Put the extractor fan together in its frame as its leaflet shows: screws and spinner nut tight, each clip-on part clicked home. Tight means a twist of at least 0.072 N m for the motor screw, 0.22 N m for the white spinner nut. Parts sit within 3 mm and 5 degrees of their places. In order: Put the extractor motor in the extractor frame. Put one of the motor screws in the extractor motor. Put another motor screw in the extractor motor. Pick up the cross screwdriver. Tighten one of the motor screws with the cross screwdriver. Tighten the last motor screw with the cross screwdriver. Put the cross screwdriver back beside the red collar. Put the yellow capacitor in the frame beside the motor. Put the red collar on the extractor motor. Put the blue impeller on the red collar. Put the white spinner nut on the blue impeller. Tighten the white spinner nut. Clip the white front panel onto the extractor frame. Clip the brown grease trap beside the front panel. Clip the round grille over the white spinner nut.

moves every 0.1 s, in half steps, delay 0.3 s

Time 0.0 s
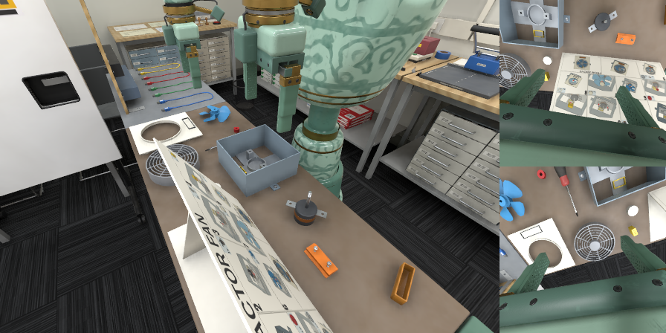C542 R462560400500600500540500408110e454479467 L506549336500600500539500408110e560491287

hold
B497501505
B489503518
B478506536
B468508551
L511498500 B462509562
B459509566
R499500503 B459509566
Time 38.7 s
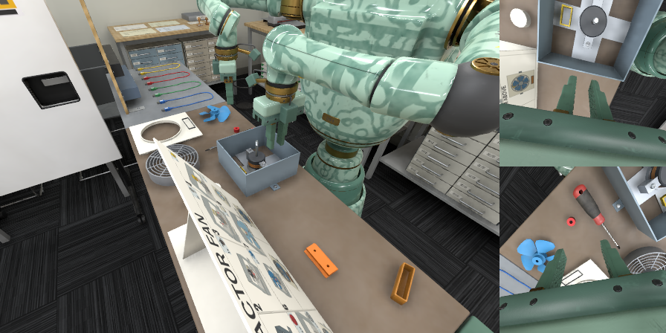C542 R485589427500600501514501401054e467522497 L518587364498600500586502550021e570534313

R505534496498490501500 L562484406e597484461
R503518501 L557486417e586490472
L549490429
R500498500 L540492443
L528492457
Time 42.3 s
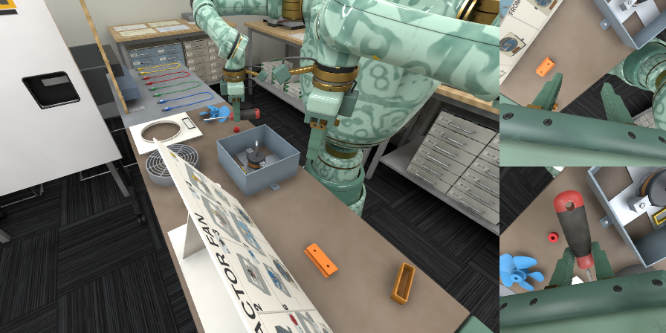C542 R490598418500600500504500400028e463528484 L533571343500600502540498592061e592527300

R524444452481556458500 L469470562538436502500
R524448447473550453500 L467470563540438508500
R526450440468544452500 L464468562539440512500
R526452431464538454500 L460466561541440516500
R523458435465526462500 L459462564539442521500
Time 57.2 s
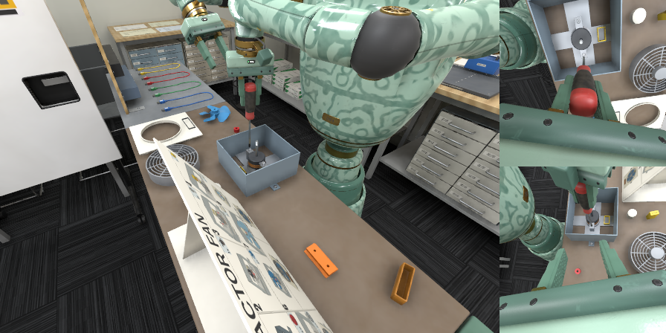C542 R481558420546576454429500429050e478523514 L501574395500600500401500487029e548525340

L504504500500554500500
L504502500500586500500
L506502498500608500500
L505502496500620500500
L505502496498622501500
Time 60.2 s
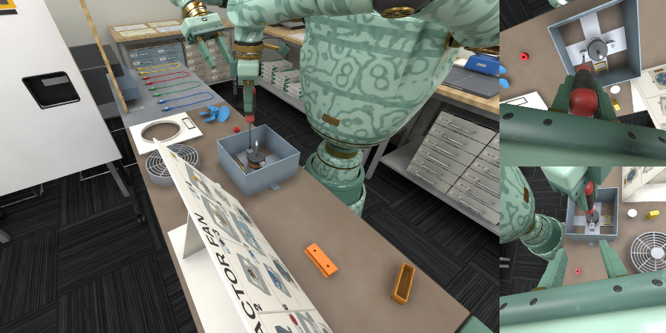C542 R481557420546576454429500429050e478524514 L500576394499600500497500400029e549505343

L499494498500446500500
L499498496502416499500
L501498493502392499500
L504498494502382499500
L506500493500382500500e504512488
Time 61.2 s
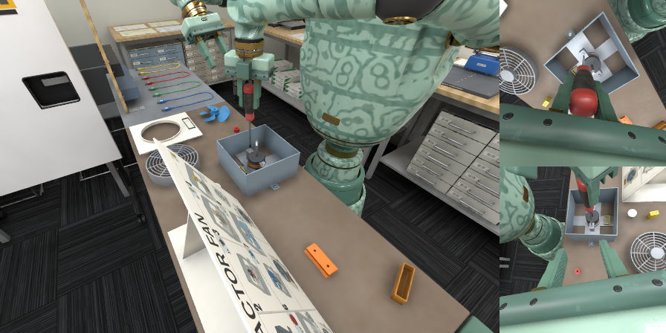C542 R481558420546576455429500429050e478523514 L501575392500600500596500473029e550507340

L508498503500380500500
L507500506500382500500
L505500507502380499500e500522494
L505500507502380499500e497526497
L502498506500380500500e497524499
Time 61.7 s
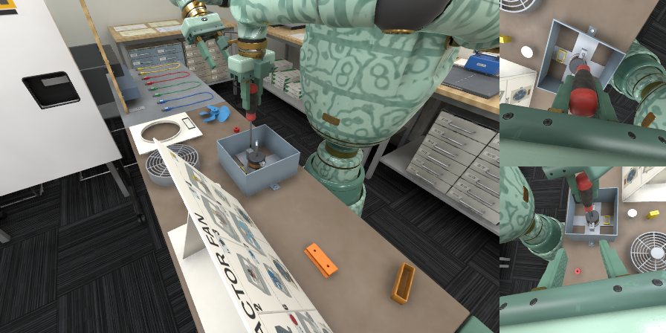C542 R481557420546576454429500429050e478523514 L502574392500600500569500572029e550510339

L501498508500382500500
L501500508500380500500
L499500507500382500500
L496498506500380500500
L496498506500380500500
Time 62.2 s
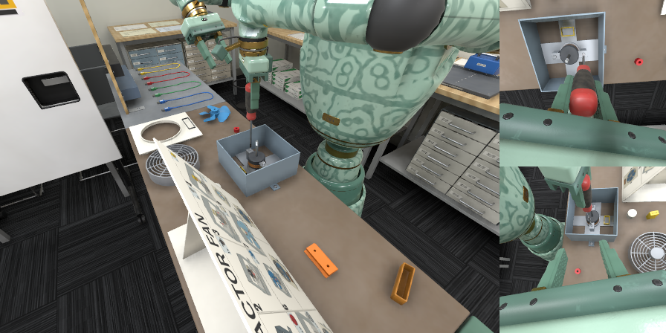C542 R481557420546576454429500429050e478523514 L503574394500600500468500595029e550515338

L496500506501384502500
L497500503501402502500
L498500501500426500500
L498498501500458500500
hold
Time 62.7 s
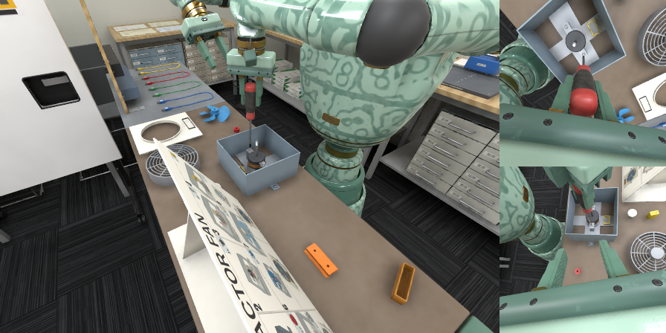C542 R481558420546576455429500429050e478523514 L502574395499600500402499519029e548521340

L500498500500498500500
hold
L502500499
L502508499
L502516499500504500500
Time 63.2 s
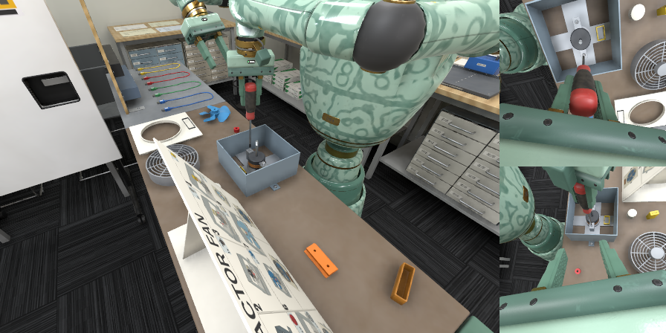C542 R481558420546576455429500429050e478523514 L501574395500600500400500493029e548523340

L502512499500526500500e501510497
L504506500500554500500
L506504500500586500500
L507504497500610500500
L507504497499620498500
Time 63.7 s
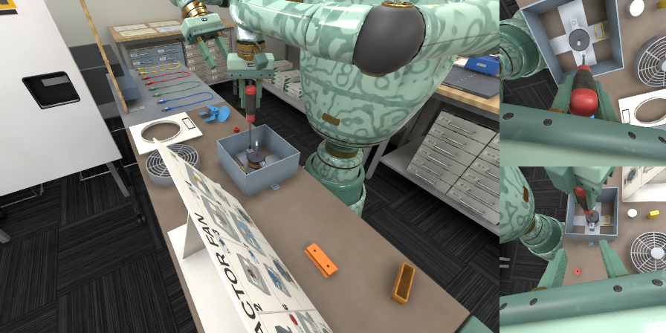C542 R481558420546576455429500429050e478523514 L501576395500600500400500505029e548524340

L507504495499622498500
L505504496497622499500
L504504494498622501500
L501504493500622500500e503486497
L500504494499622498500
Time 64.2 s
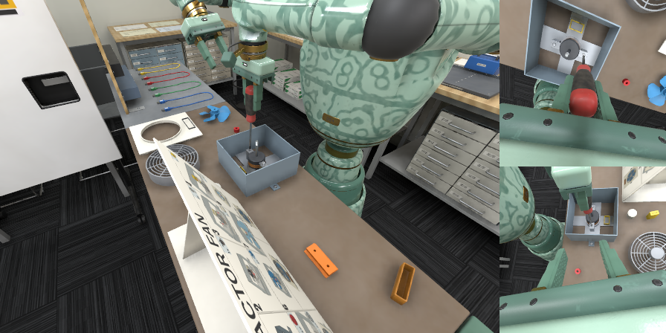C542 R481558420546576454429500429050e478523514 L503576394500600500450499586029e549518339

L500504494497622499500
L499504496498622501500
L498504494500622500500
L496504495499622498500
L495504498499620498500
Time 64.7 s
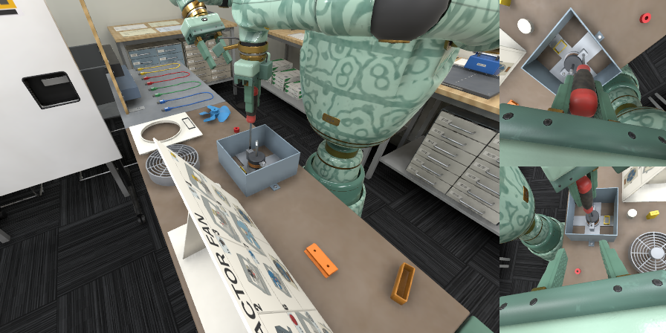C542 R481558420546576454429500429050e478524514 L503576392500600500554500584029e550512338

L496504501497622499500
L496504501498622501500
L496504501499618498500e498500505
L497504503499590498500
L499504503499560498500
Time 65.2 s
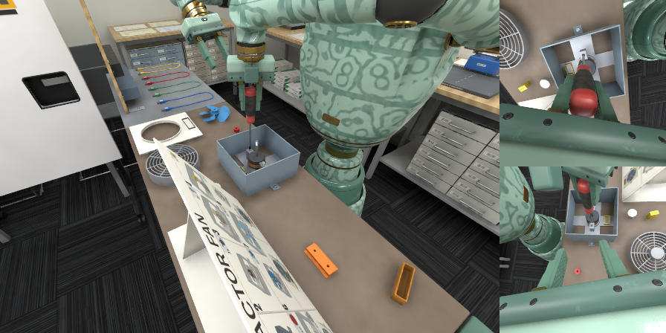C542 R481558420546576454429500429050e478524514 L501576392499600500600501491029e550508340

L501504504499546498500
L501504504499542498500
L501504504499540498500
L501504502499546498500
L501504504499574498500
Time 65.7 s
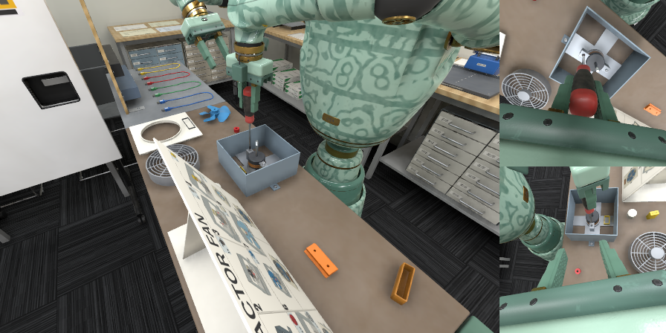C542 R481557420546576455429500429050e478523514 L500576392499600500573501432029e550507341

L502504506499598498500
L502504506499596498500
L502504506499576498500
L503504503499544498500
hold
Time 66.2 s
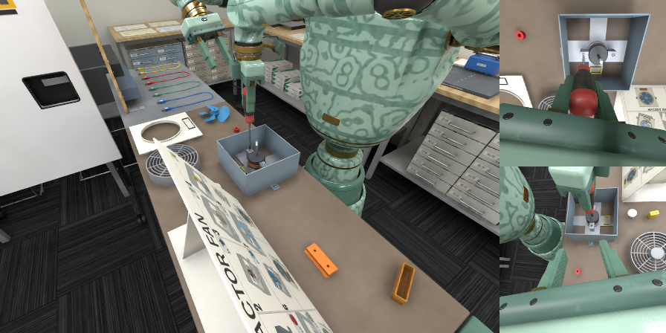C542 R481558420546576455429500429050e478523514 L500576393499600500520500402029e550505342

hold
hold
L503494501
L502488499499496498500
L499488498501474497500
L497494497502446499500
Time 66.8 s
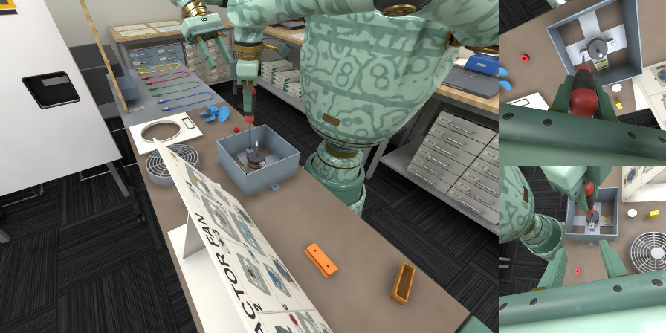C542 R481558420546576454429500429050e478523514 L500576394499600500493500400029e549505343

L498498494500416500500
L501498493500394500500
L506498493502382499500
L509498494503380501500e504514483
L509498494502382499500
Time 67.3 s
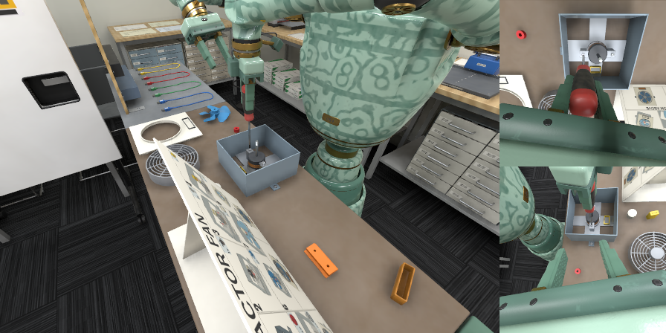C542 R481558420546576455429500429050e478523514 L499575393500600500538500408029e549504343

L509498494500382500500
L508500499500382500500
L509500501500380500500
L510500503502378499500
L510498504503380501500
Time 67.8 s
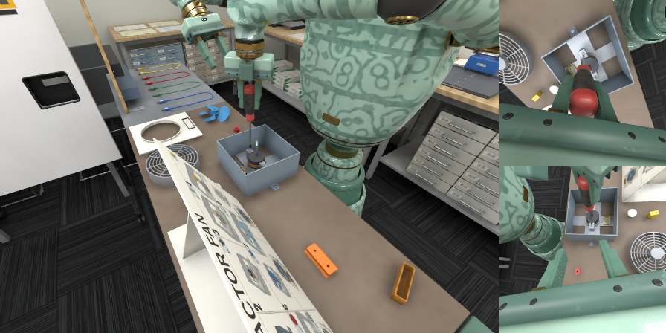C542 R481558420546576455429500429050e478523514 L501575391500600500599500489029e550507340

L509498505501380502500
L507498508500380500500e499518496
L504500509502380499500e496524500
L502500510502380499500e494524502
L501498508500380500500
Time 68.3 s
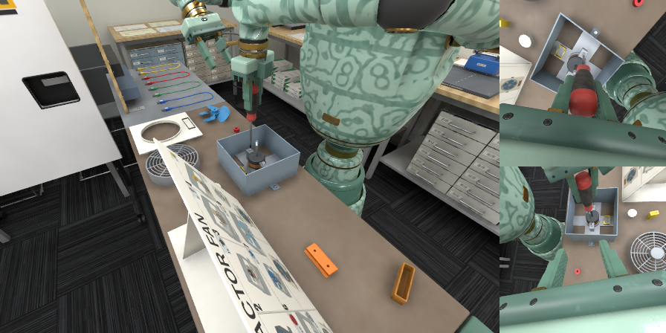C542 R481557420546576455429500429050e478523514 L503575392499600500556500583029e551509338

L502498510500380500500
L497500510500380500500
L495500509502380499500
L494500507500380500500
L495498504500384500500
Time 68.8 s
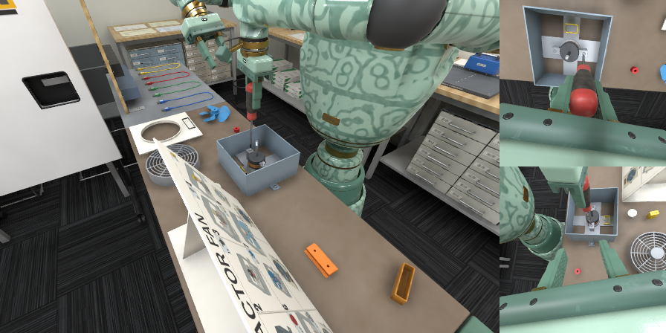C542 R481558420546576455429500429050e478523514 L503574394500600500453500588029e550515338

L494498502500402500500e497526503
L496498501500426500500
L498500501500458500500
hold
L501500502500498500500
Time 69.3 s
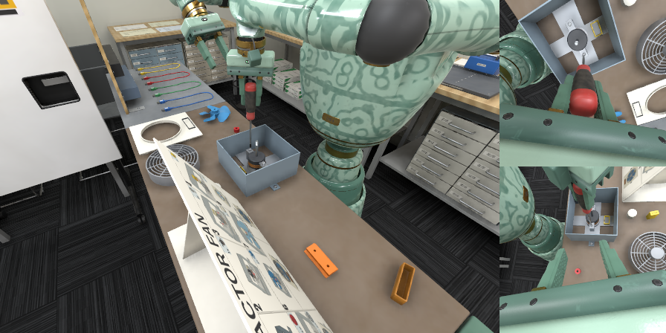C542 R481558420546576455429500429050e478523514 L501574395500600500400500510029e548520340

hold
L500500500
L499506498
L499514498500504500500
L502512499501526502500
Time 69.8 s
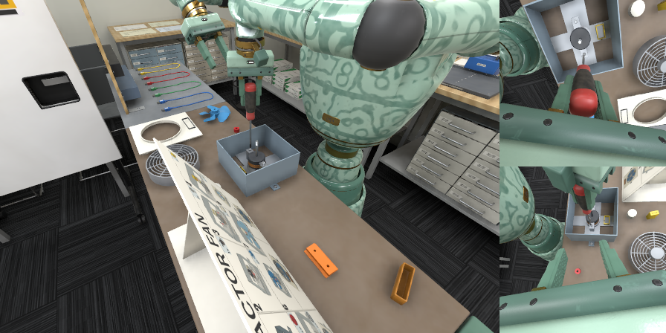C542 R481558420546576454429500429050e478523514 L501575396500600500400500497029e548522341

L506504500500554500500
L508504499500586500500
L508504499500608500500
L507504497500618500500
L507504495500622500500
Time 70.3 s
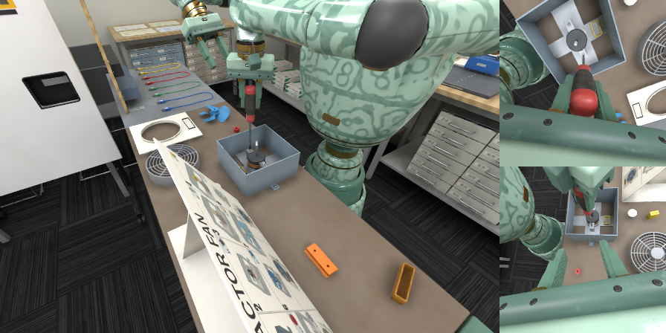C542 R481557420546576455429500429050e478523514 L501576395500600500403500523029e548522340

L506504493498622501500
L506504493498620501500
L503504492498620501500
L501504491500622500500
L499504492499622498500e502490499
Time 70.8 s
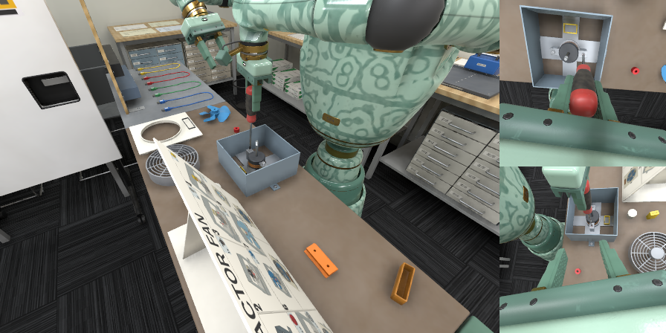C542 R481558420546576455429500429050e478523514 L503576394500600500472500596029e549515339

L497504493498622501500
L496504495498620501500
L494504496498622501500
L495504498498622501500
L493504499498622501500
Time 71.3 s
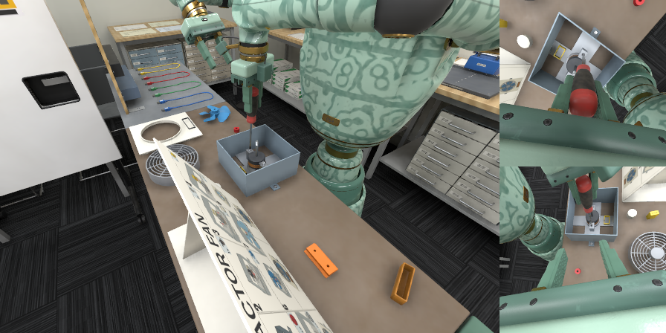C542 R481558420546576454429500429050e478524514 L503576392500600500572500569029e550511338

L492504501499622498500
L493504503499620498500
L495504504498622501500
L496504506498622501500
L497504508497622499500
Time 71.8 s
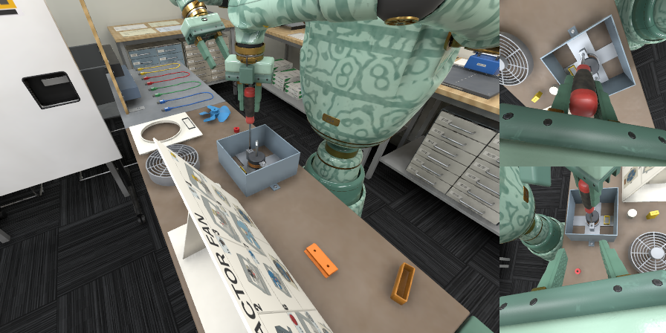C542 R481558420546576455429500429050e478524514 L501577391500600500595500468029e550507340

L499504507497618499500
L500504506499600498500
L502504506499576498500
L501504504499542498500
hold
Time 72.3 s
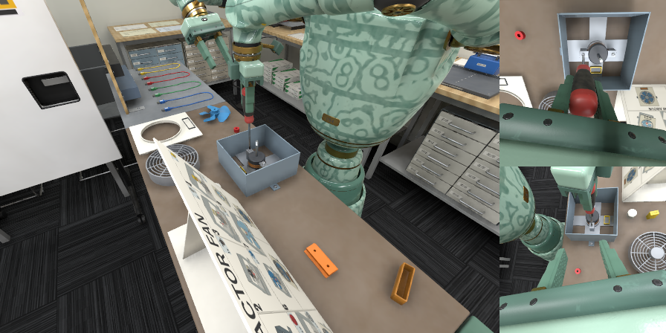C542 R481558420546576454429500429050e478524514 L499577393499600500518500402029e549505343

L503504501500504500500
hold
hold
L502494499
L502488499499496498500
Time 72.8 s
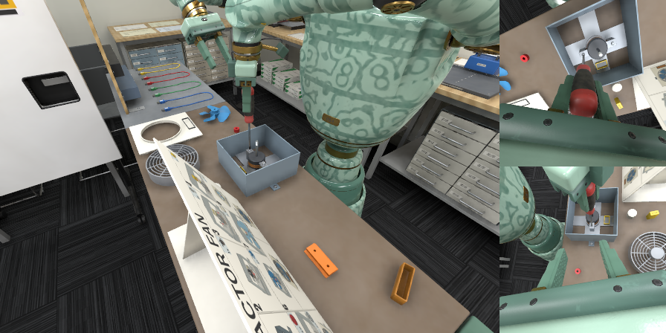C542 R481557420546576454429500429050e478524514 L499577393499600500492500400029e549504344

L501486497500474500500
L501492497500446500500
L502498495502414499500e501512491
L503500492502394499500
L505500491502384499500
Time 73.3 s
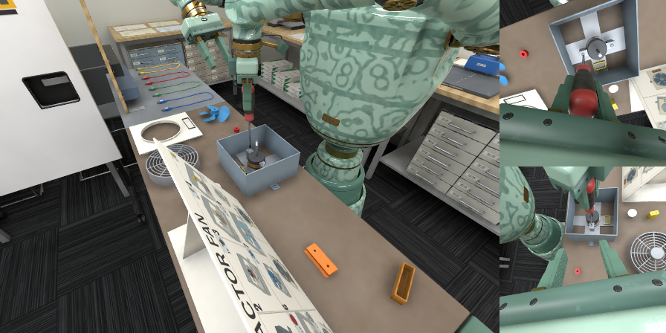C542 R481557420546576454429500429050e478524514 L499575393500600500505500400029e550503344

L509498494502382499500
L509498496500380500500
L512500497500380500500
L513500499502382499500
L512498502503380501500
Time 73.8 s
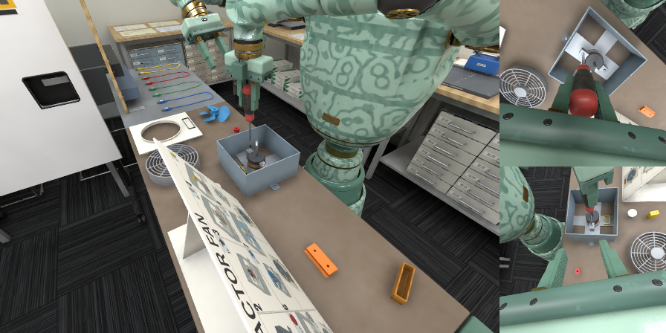C542 R481558420546576455429500429050e478523514 L500575391500600501586500449029e550505341

L510498504500380500500e501516491
L509498507500380500500
L507500508502380499500
L506498509502380499500
L504500511500380500500
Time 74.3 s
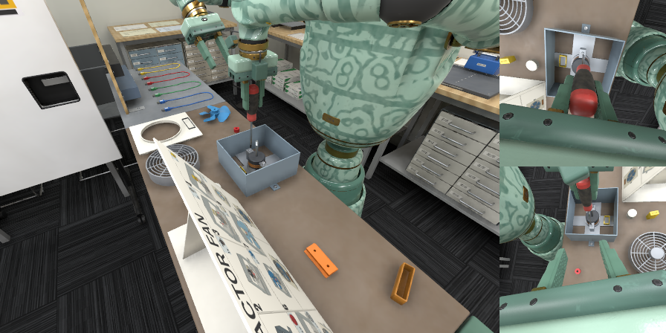C542 R481558420546576455429500429050e478523514 L503575392500600500586500552029e551507339

L503498512500380500500
L500500511500382500500
L497500510502382499500
L495498509502380499500e492526507
L494498507500380500500e495528504
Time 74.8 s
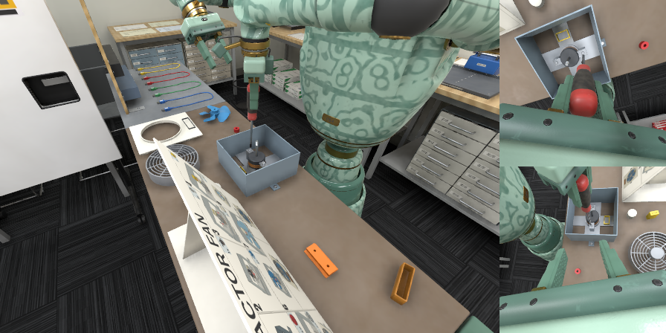C542 R481558420546576454429500429050e478524514 L504575394500600500494500600029e550511339

L491500506500380500500
L491500506500384500500
L493498503500402500500
L496498500500426500500
L498500501501458502500
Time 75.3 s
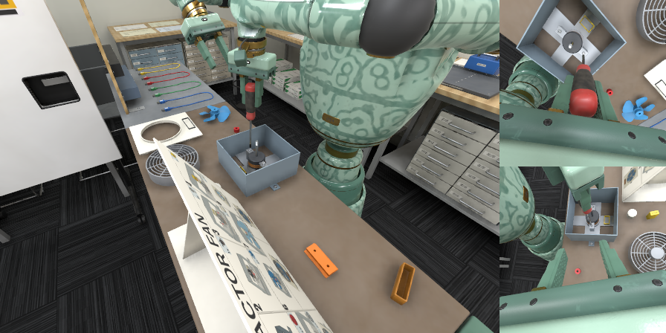C542 R481558420546576455429500429050e478523514 L502575396500600500409500542029e548517340

hold
hold
hold
L504500499
L506502498
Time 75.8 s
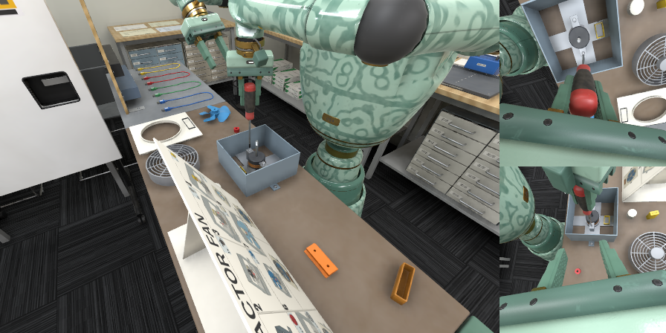C542 R481558420546576455429500429050e478523514 L501575396499600500400499498029e548520341

L504508499
L502512499499504498500
L503508501499526498500
L507504501499554498500
L511502500500586500500
L512502497499608498500
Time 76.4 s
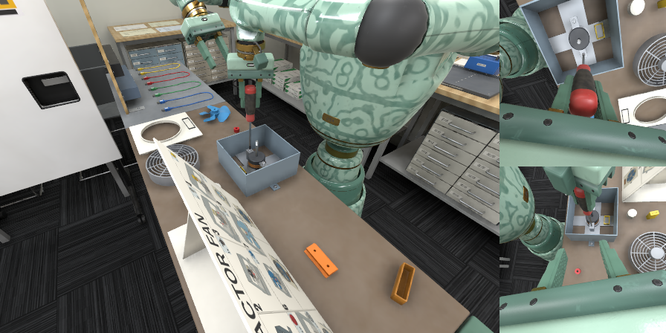C542 R481558420546576454429500429050e478523514 L501576396499600500400499501029e548521340

L511502496499618498500
L510502494499620498500
L509502490499620498500
L506502489499622498500
L504502490497620499500e503490497
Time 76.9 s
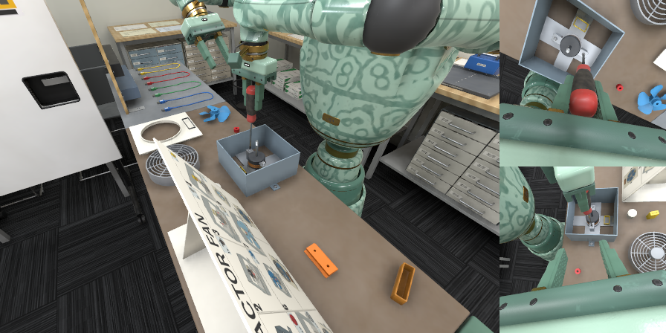C542 R481558420546576455429500429050e478523514 L503576395499600500436499577029e549516339

L503502490497620499500e502490499
L498502490497620499500
L496502491497620499500
L495502493497622499500
L493502494497620499500
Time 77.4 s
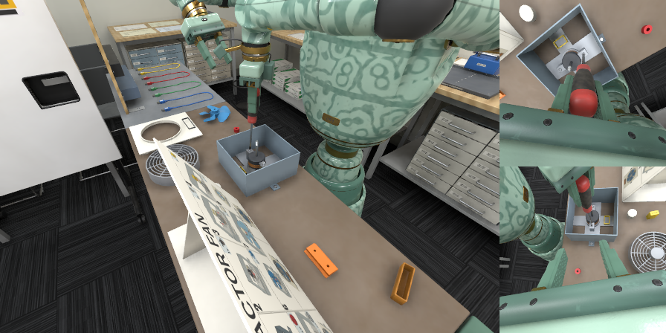C542 R481557420546576454429500429050e478523514 L504577392499600501538500592029e551512337

L492502497497620499500
L493502499497616499500
L496502500497588499500
L498502501499558498500
L498502501499544498500
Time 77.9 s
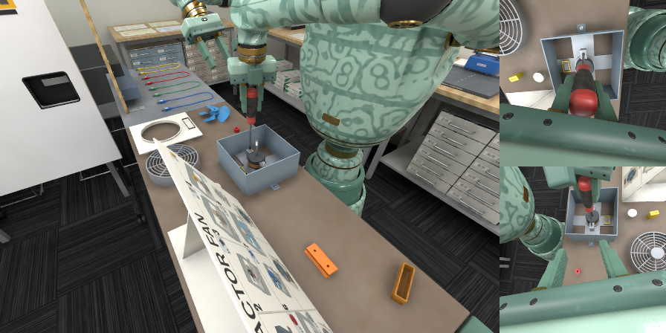C542 R481558420546576455429500429050e478523514 L502577391499600501600501509029e551508338

L500502500499540498500
L501502502499540498500
L499502503497544499500
L497502503497572499500
L496502506497600499500
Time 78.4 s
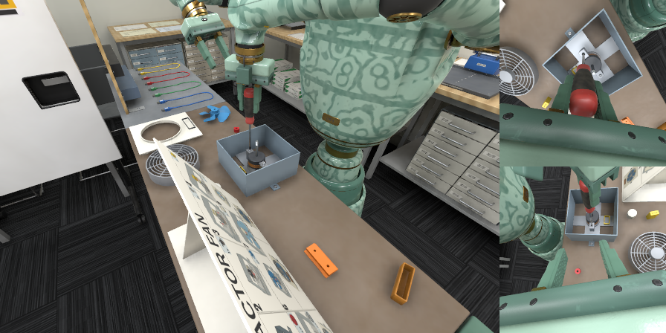C542 R481558420546576454429500429050e478523514 L501577391499600501591501459029e550506340

L497502508497616499500
L497502510497616499500
L501504508497600499500
L503504507497576499500
L501504504499542498500
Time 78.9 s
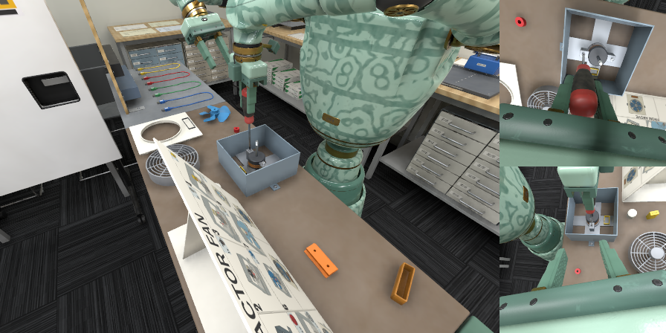C542 R481558420546576455429500429050e478523514 L499577392499600501534501406029e550505342

hold
L502504499499502498500
hold
L503502501
L502494499
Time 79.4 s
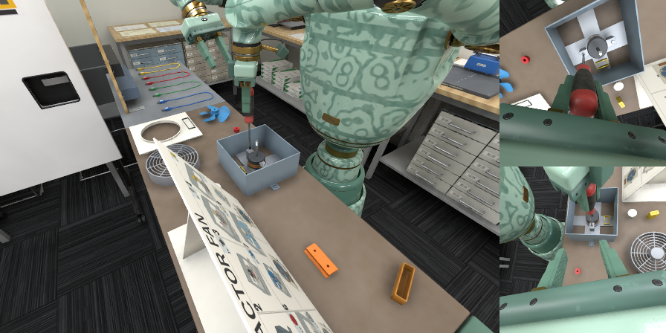C542 R481558420546576455429500429050e478523514 L499577393499600501489501401029e549504344

L502486499499494498500
L501486497501466497500
L500492496499436498500
L501498493500406500500e500510494
L503498490501388502500
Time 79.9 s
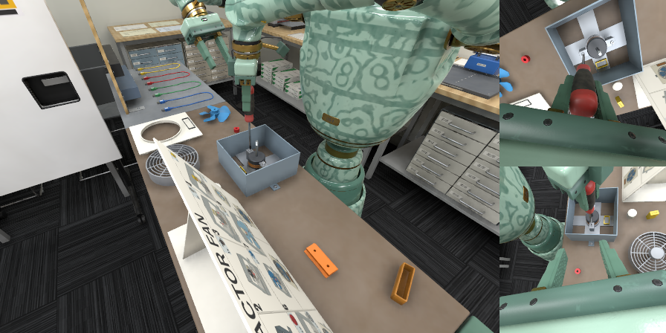C542 R481558420546576455429500429050e478523514 L499575393500600500492500400029e549503344

L507498491503378501500
L510498492502378499500
L513500495502378499500
L513500499502378499500
L513498501500376500500
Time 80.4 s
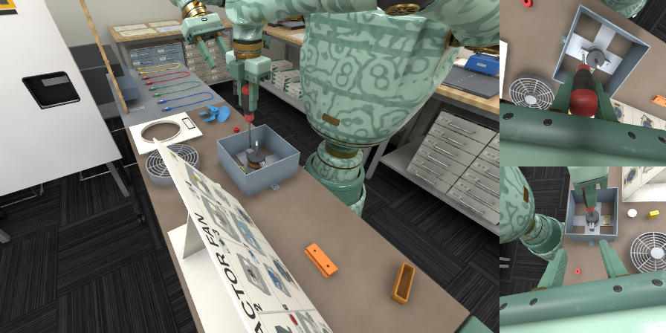C542 R481557420546576455429500429050e478524514 L500575391500600500575500434029e550504342

L512498502500376500500
L511498506501378502500e501514491
L510498509501378502500
L508500510502376499500
L506500510502380499500
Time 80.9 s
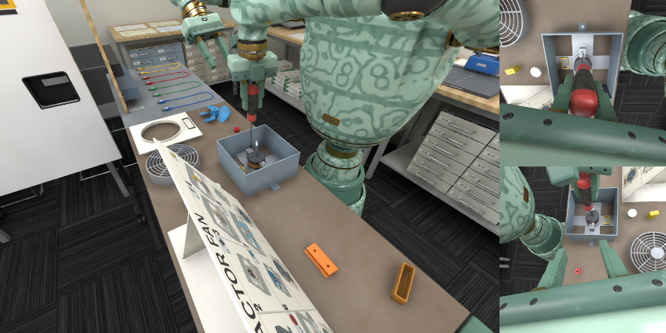C542 R481557420546576454429500429050e478524514 L503575391500600500593500538029e551506339

L504500511500394500500
L504498509500416500500
L500498504500450500500
L501498502
hold
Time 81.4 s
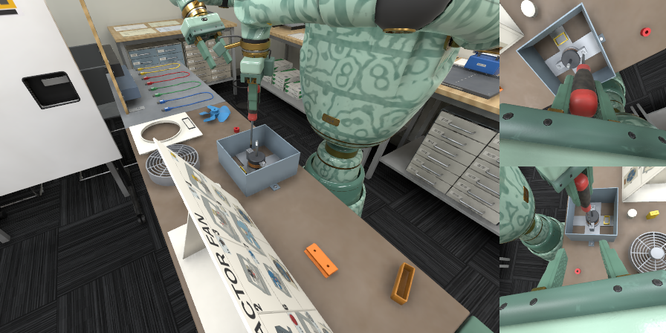C542 R481557420546576454429500429050e478524514 L504575393500600500516500599029e550509339

L502498499500500500500
L500500500
L500508500
L500516500500504500500
L501512497500530500500
L500508496500562500500
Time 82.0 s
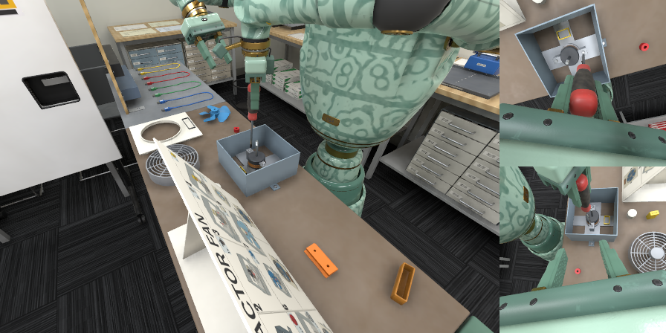C542 R481558420546576454429500429050e478524514 L504575394500600500501500600029e550510339

L499508492500592500500
L498508490500608500500
L496508491500600500500
L495508493500582500500
L496508495500570500500
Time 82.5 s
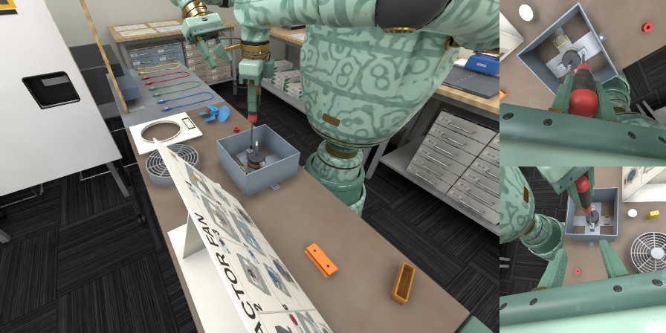C542 R481557420546576455429500429050e478524514 L504576393500600500539500592029e550509339

L497508497500568500500
L495508498500568500500
L495510498500566500500
L496510500500550500500
L497510499500534500500
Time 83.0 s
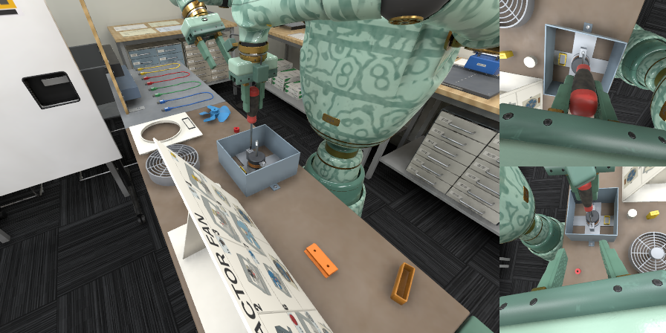C542 R481558420546576455429500429050e478524514 L503576391500600500591500542029e551506339

L498510501500524500500
L498510501500522500500
L498510501500524500500
L497510499500524500500
L497510499500524500500
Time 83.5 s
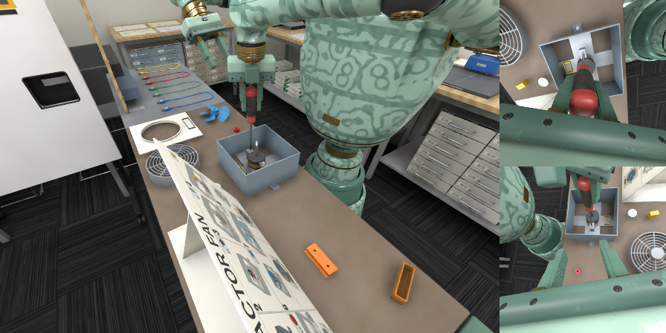C542 R481557420546576454429500429050e478524514 L502576391500600500600500503029e551506340

L498510501500522500500
L498510501499522503500
L500508500499524503500
L499504498500524500500
L499504498499524498500
